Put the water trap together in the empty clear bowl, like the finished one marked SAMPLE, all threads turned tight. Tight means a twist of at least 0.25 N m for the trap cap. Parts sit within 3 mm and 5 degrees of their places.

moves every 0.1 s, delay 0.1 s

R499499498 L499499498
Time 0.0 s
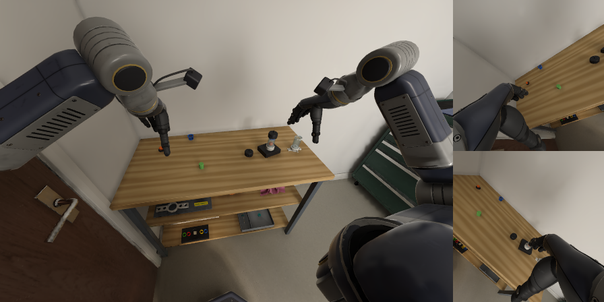C540 R563567355500600500468500595096t515488623i521606624m504606625r487607622l472604602e614566288 L459561335500600500532500405096t515512623i521394624m504394625r487393622l472396602e402539278 E481540

Le502506504
Le503514508
L500500499e506518511
Le505513508
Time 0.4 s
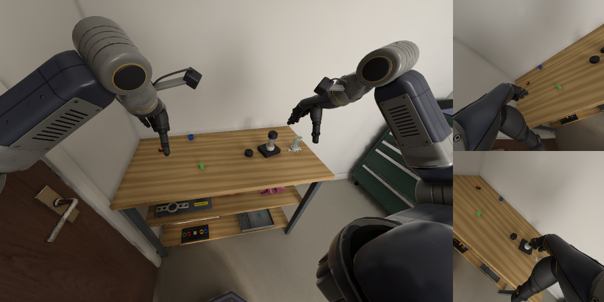C540 R563567355500600500468500595096t515488623i521606624m504606625r487607622l472604602e614566289 L459561335500600500532500405096t515512623i521394624m504394625r487393622l472396602e402542279 E481540

hold
hold
hold
B502498497
B508493487
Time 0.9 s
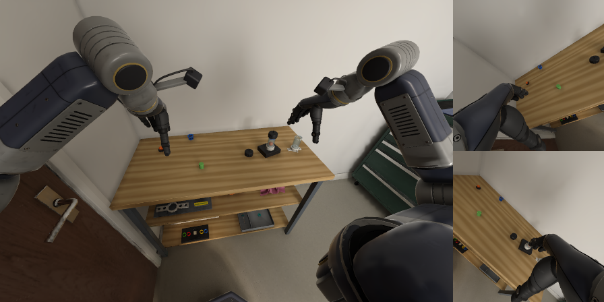C540 R563567355500600500468500595096t515488623i521606624m504606625r487607622l472604602e614566289 L459561335500600500532500405096t515512623i521394624m504394625r487393622l472396602e404545281 E481540

B516485473
B523477460
B529469449
B535463439
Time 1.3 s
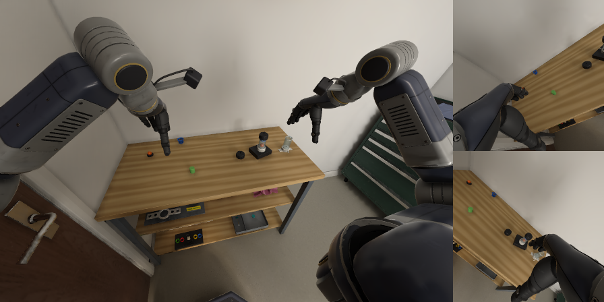C540 R563566356500600500468500595096t515488623i521606624m504606625r487607622l472604602e615566290 L459561336500600500532500405096t515512623i521394624m504394625r487393622l472396602e405546283 E481540

B539459432
L502499498 B540457428
B540456427
B540458429
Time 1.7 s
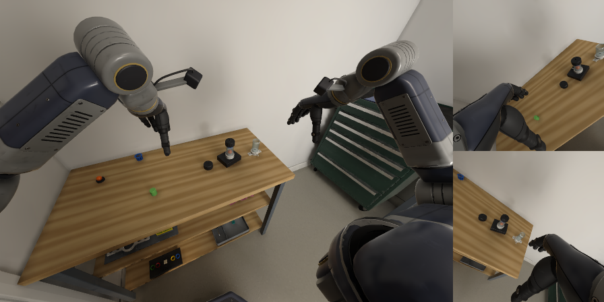C540 R563567355500600500468500595096t515488623i521606624m504606625r487607622l472604602e614566288 L459561335500600499532499405096t515512623i521394624m504394625r487393622l472396602e404545281 E481540

B538460433
B533464440
B528470449
B522478461
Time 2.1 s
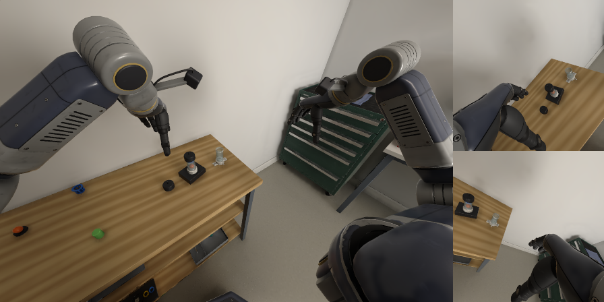C540 R563567355500600499468500595096t515488623i521606624m504606625r487607622l472604602e614566287 L459561335500600499532499405096t515512623i521394624m504394625r487393622l472396602e403545280 E481540

B515486474
B507494488
hold
hold
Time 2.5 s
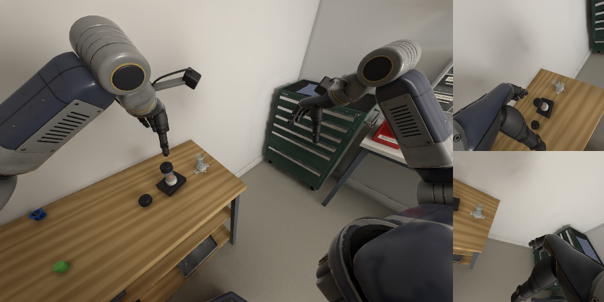C540 R563567354500600500468500595096t515488623i521606624m504606625r487607622l472604602e613565287 L458561334500600499532500405096t515512623i521394624m504394625r487393622l472396602e402545279 E481540

hold
hold
R502501502
hold
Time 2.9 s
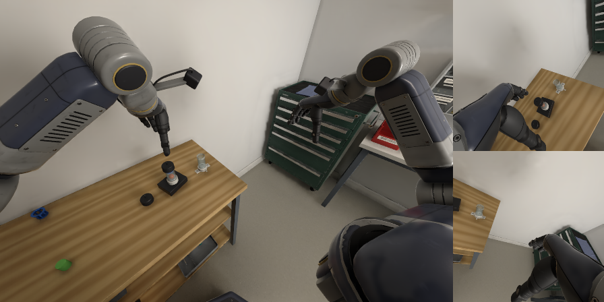C540 R563567355500600500468500595096t515488623i521606624m504606625r487607622l472604602e614566289 L459561335500600500532500405096t515512623i521394624m504394625r487393622l472396602e404545281 E481540

hold
hold
R499499498 E505501
L500500499 E526506
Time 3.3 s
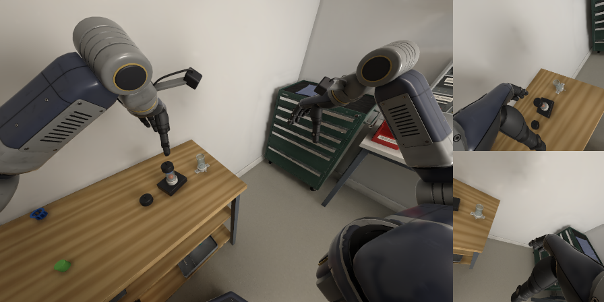C540 R563567355500600500468500595096t515488623i521606624m504606625r487607622l472604602e614566289 L459561335500600500532500405096t515512623i521394624m504394625r487393622l472396602e403545281 E481540

E558512
E590519
E609523
E610524
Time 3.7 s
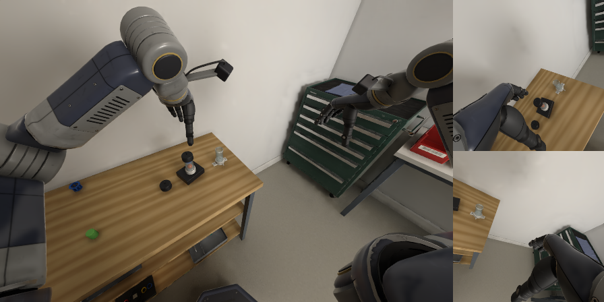C542 R587566341500600500488500599096t515488623i521606624m504606625r487607622l472604602e623565265 L481561342500600500512500401096t515512623i521394624m504394625r487393622l472396602e416544300 E493542

E592520
E560513
hold
hold
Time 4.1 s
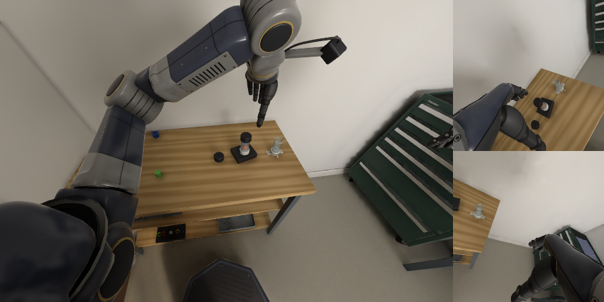C547 R626564297500600500529500596096t515488623i521606624m504606625r487607622l472604602e628563213 L529559341500600500471500404096t515512623i521394624m504394625r487393622l472396602e452543329 E517548

hold
hold
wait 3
Li499500500m500505500r500501500
Li497500500m500529496r500518501l500505503
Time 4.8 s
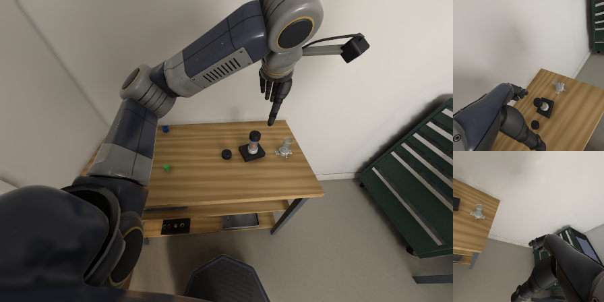C548 R628564292500600500533500594096t515488623i521606624m504606625r487607622l472604602e627563208 L533558340500600500467500406096t515512623i521394624m504394625r487393622l472396602e456542331 E519548

Li496500500m501553477r501548490l503533506
Li495500500m502552460r502562461l507560489
Lm502530456r502543450l507557460
Lm501510472r501517459l502528455
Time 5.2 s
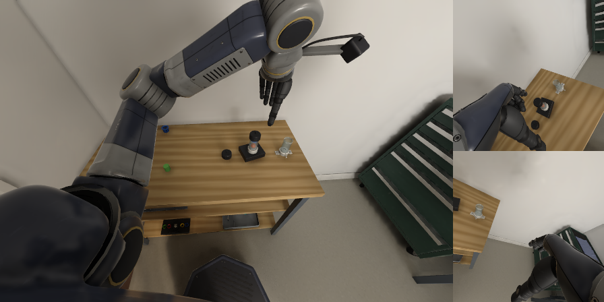C548 R628564292500600500533500594096t515488623i521606624m504606625r487607622l472604602e627563208 L533558340500600500467500406076t515512623i517395624m505446603r488444609l476432607e456542331 E519548

Lm500501489r501502484l500505470
Lm500501497l500498489
Lr500500496
hold
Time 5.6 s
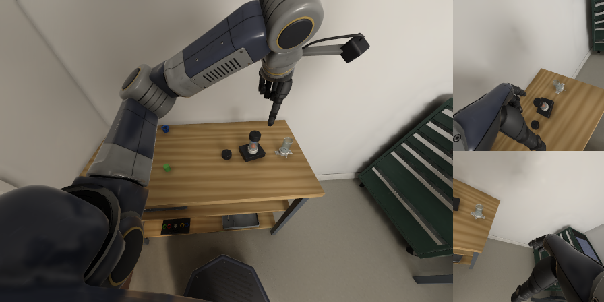C548 R628564292500600500533500594096t515488623i521606624m504606625r487607622l472604602e627563208 L533558340500600500467500406072t515512623i515395624m506456575r490460570l478461561e456542331 E519548

Lr500500498
Lt500499500i500502501r500500499
L497500500t500491502i500515502
L494501501500499499500t500488501i500517501e492496499
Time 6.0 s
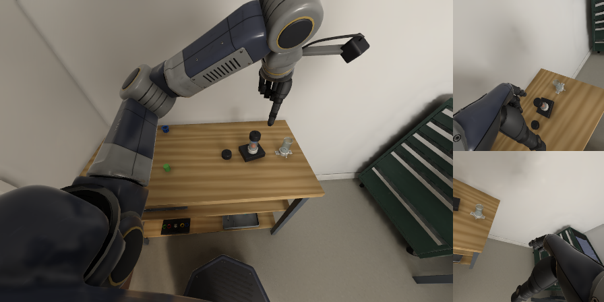C548 R628564292500600500533500594096t515488623i521606624m504606625r487607622l472604602e627563208 L533558340500600500467500406070t515511623i515396624m506457575r490460566l478461560e456542331 E519548

L486504503500497499500t500485501i500513500e482493498
L478508505501496498500t500489500i500510500e473497498
L468512508501494497500t500489500i500513500e461499496
L458517511501492496500t500488500i500512500e454506494
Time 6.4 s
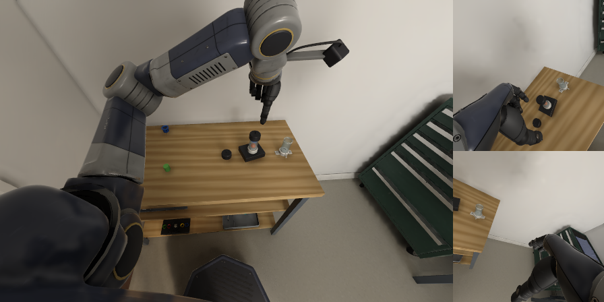C548 R628564292500600500533500594096t515488623i521606624m504606625r487607622l472604602e627563208 L527561342502600501472501404044t515495625i515416626m506457575r490460566l478461560e449541330 E519548

L453519512502490495500t500489500i500505500e453517493
L451520513501490495500t500495500e455529492
L450520514501490495500t500495499i501510499m500500499r500500499l501500499
L450520514502490496500t500499500i500503500m500499500r500499500l501500500
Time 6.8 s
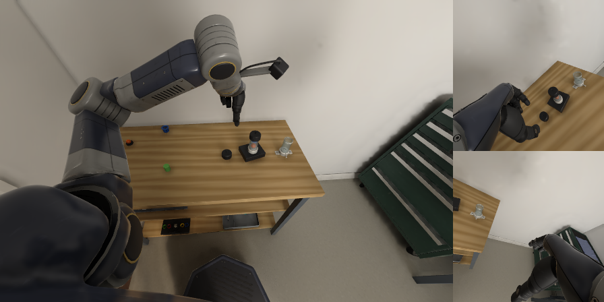C548 R628564292500600500533500594096t515488623i521606624m504606625r487607622l472604602e627563208 L507570348509600503486505401029t515484625i515424626m506457574r490460566l478461560e429548327 E519548

L451520513502489496500t500497500i500503500
Re500499501 L451520512501489496500i500497500r500500501e459527474
L451520513501490496500i500498500e462527470
L451520513502490496500e464528466
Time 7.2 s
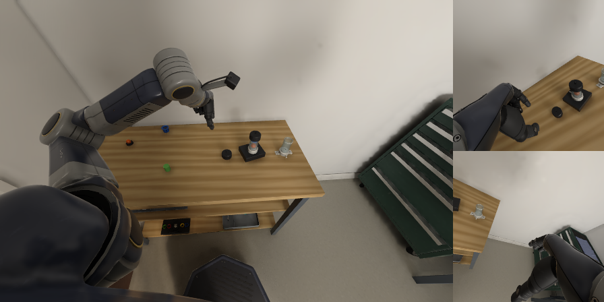C548 R628564292500600500533500594096t515488623i521606624m504606625r487607622l472604602e627563208 L486579355515599508503507400024t515481624i516427625m506456574r490460566l479461560e409561318 E519548

L451521513502490495500m500501500e469530463
L451520513502489495500e474529462
L451520513502489496500e480527463
L452520513502490496500e484526463
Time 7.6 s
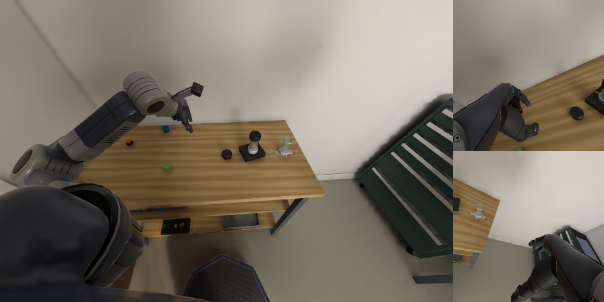C548 R628564292500600500533500594096t515488623i521606624m504606625r487607622l472604602e628563208 L465588361520597513519509402024t515480624i516426625m506457574r490460567l479461560e395574302 E519548

L452521513502490496500e487524463
L451520513502489495500
L451520513502489495500
L452520513502490496500e499520473
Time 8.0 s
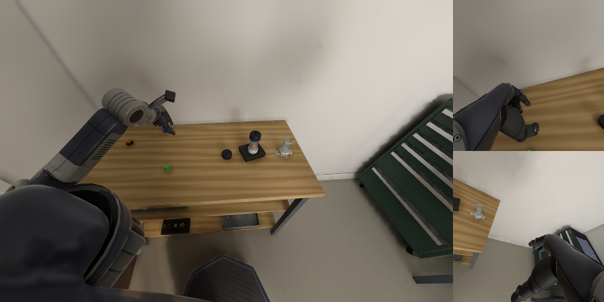C548 R628564292500600500533500594096t515488623i521606624m504606625r487607622l472604602e628563208 L444597368525595519535510407024t515480624i516426625m506457574r490460567l479461560e390585285 E519548

L452521513502490496500e500516476
L452521513502490495500e502515479
L451520513502489495500e503514483
L451520513502489496500
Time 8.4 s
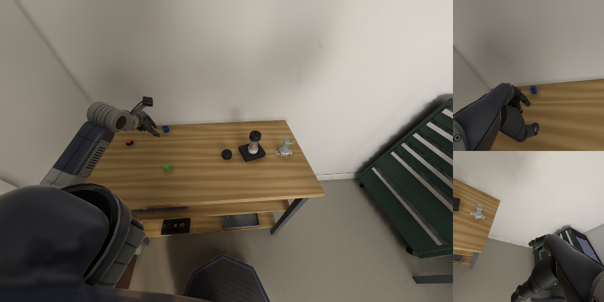C548 R628564292500600500533500594096t515488623i521606624m504606625r487607622l472604602e628563208 L423606374528593525549509413024t515480624i516426625m506457574r490460567l479461560e389593274 E519548

L452520512502490496500
L452520512502489496500e504508495
L452520513502489496500e503505499
L452520513502489495500e503504502
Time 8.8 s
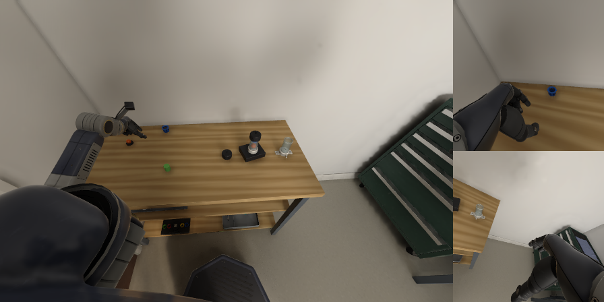C548 R628564292500600500533500594096t515488623i521606624m504606625r487607622l472604602e628563208 L402615380530590532563507423024t515480624i516426625m506457574r490460567l479461560e391598270 E519548

L453520513502490495500e503503505
L453520513502490496500e502501509
L453519513502489496500e502499512
L454519513502489496500e502497515
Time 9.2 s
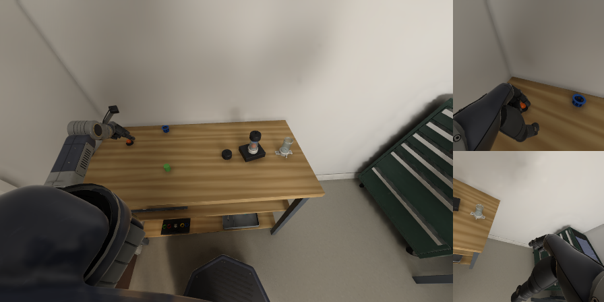C548 R628564292500600500533500594096t515488623i521606624m504606625r487607622l472604602e628563208 L381625387531587538574503433024t515480624i516426625m506457574r490460567l479461560e392599272 E519548

L461516511502491497500e502496515
L469512509502493497500
L479507506501495498500
L488504503501497499500
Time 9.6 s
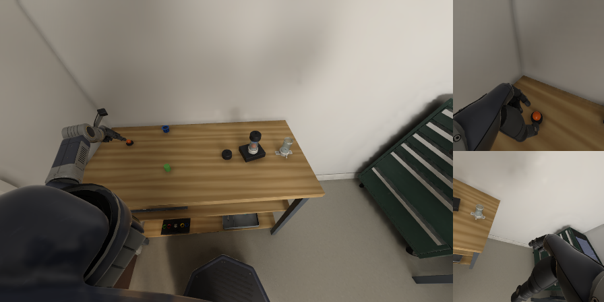C548 R628564292500600500533500594096t515488623i521606624m504606625r487607622l472604602e628563208 L365632392531584544582500443024t515480624i516426625m506457574r490460567l479461560e393598278 E519548

L495501501501498500500
hold
hold
hold
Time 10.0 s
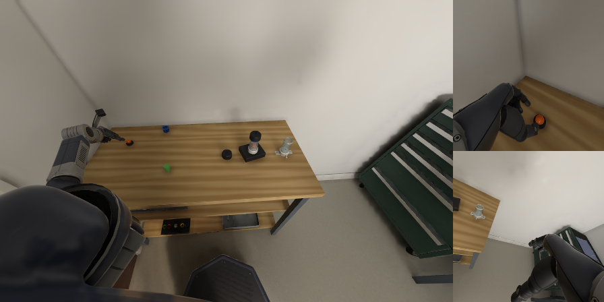C548 R628564292500600500533500594096t515488623i521606624m504606625r487607622l472604602e628563208 L363633392530584545583500445024t515480624i516426625m506457574r490460567l479461560e394597280 E519548

L500499499
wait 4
L500498499
hold
L500498498
hold
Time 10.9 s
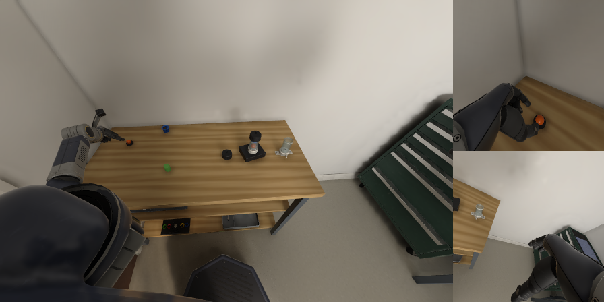C548 R628564292500600500533500594096t515488623i521606624m504606625r487607622l472604602e628563208 L363632392530584545583500445024t515480624i516426625m506457574r490460567l479461560e394597280 E519548

hold
hold
L501501500
L502503501
L504508503
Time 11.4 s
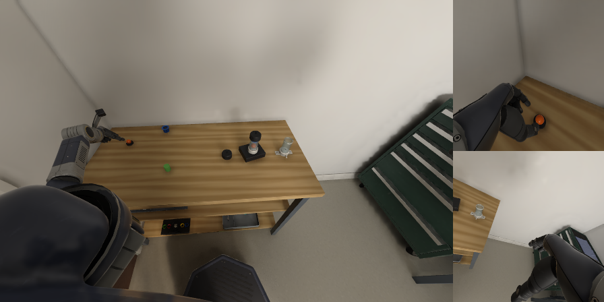C548 R628564292500600500533500594096t515488623i521606624m504606625r487607622l472604602e628563208 L363633392530584545583500445024t515480624i516426625m506457574r490460567l479461560e394598280 E519548

L505513505
L506517506
L507517506
L505514505
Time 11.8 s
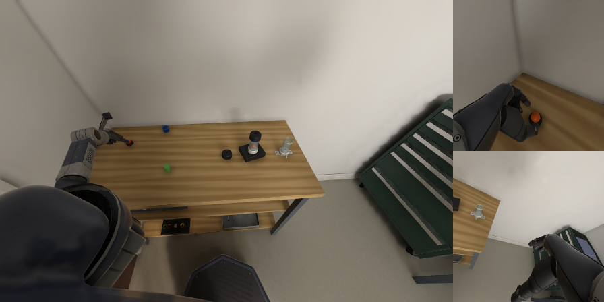C548 R628564292500600500533500594096t515488623i521606624m504606625r487607622l472604602e628563208 L365639395530584545583500445024t515480624i516426625m506457574r490460567l479461560e396599282 E519548

L504511503t500496500i500504500
L502507501t500495500
L501503500t500495500i500505500
L500501500t499495500i499505500
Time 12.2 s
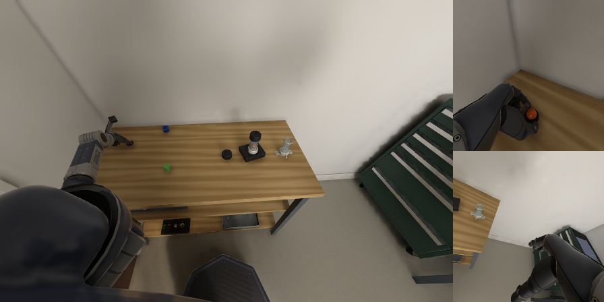C548 R628564292500600500533500594096t515488623i521606624m504606625r487607622l472604602e628563208 L367644397530584545583500445019t515477624i516429625m506457574r490460567l479461560e397601283 E519548

L500500499t499496500i499505500
Lt500496500i500505500
Lt500495500i500506500
Li500506500
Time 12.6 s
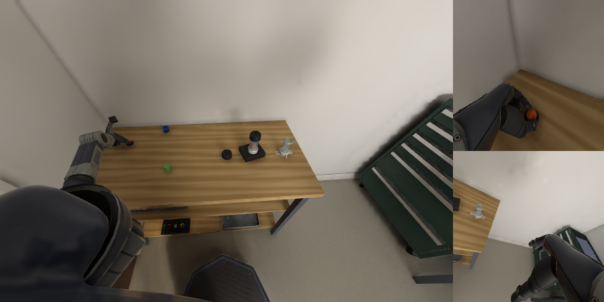C548 R628564292500600500533500594096t515488623i521606624m504606625r487607622l472604602e628563208 L367644397530584545583500445011t515472625i515435626m506457574r490460567l479461560e398601284 E519548

Lt500498499i500503499
Lt500493498i501507498m500500498r500500498l500500498
Lt501488496i502511496m500500497r500500497l500500497
Lt501487496i502512496m500500497r500500497
